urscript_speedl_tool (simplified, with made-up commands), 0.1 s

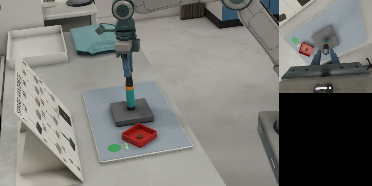R -72 666 1429, 1 100 0, 19 0 98, 30. Base. Camera 852, -2 47 88, 100 5 0

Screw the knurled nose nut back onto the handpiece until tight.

speedl(in_tool([0.000, 0.000, 0.000, -0.02, 0.00, -0.48]), a=5)
rq_move(185)
set_base([0.000, 0.000, 0.00])
